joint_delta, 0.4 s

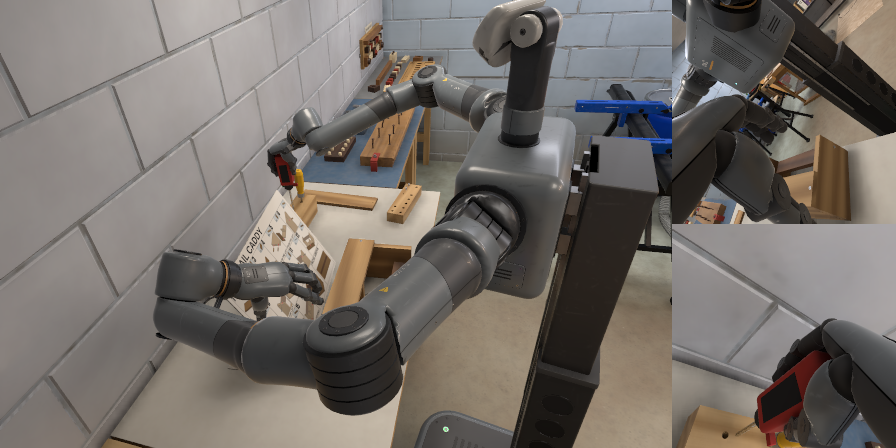R joints 80 60 -91 84 53 -47 70, 752 -257 237, 10 -5 -99, 99 -14 10, 31, tips -6 21 119, 25 62 123, 6 73 125, -14 68 121. L joints 36 97 -51 98 -34 97 44, 381 297 300, -1 -38 -93, 74 62 -26, 96, tips 16 10 123, 29 -103 124, 6 -103 125, -18 -103 121. Torso joints 777. Base. Camera -7 775 892, 41 -72 -57, -89 -44 -8

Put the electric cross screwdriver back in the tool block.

R493511507504513528482485t520550480i498477488m500479493r501491498 L499502500502501499499499t500500500i500500501m500500500r500500500 B500500500
